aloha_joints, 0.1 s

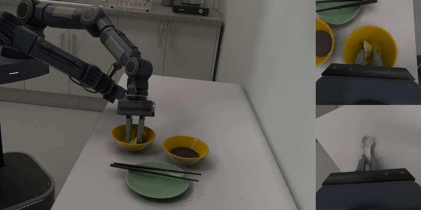R joints -31 100 20 37 24 31 93, 495 391 776, -3 82 -58, 100 5 1, 15. L joints 14 81 23 30 -25 50 -62, 765 211 777, 37 -30 -88, -80 -58 -14, 24. Torso joints 495. Camera 1522 -414 1308, -67 63 -38, 65 75 9
[0.248, 1.405, 0.408, 0.519, -0.436, 0.879, -1.079, 0.22, -0.533, 1.737, 0.357, 0.649, 0.414, 0.544, 1.617, 0.14, 0.495]

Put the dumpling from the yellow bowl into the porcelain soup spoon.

[0.251, 1.381, 0.406, 0.545, -0.435, 0.878, -1.072, 0.22, -0.533, 1.737, 0.358, 0.650, 0.414, 0.543, 1.616, 0.11, 0.495]
